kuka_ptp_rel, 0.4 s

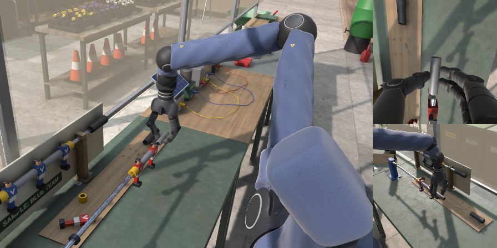R joints 15 130 -37 107 -62 31 -67, 404 -829 1001, -1 -1 -100, -96 28 0, 17, tips 0 -21 176, 15 19 178, -15 19 178. Torso joints 562. Base. Camera 308 392 1739, 0 -88 -48, -99 -6 10

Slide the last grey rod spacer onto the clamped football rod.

PTP_REL {A1 0.35, A2 0.08, A3 0.61, A4 1.55, A5 -0.13, A6 -0.45, A7 1.46}
GRIP(2.8)
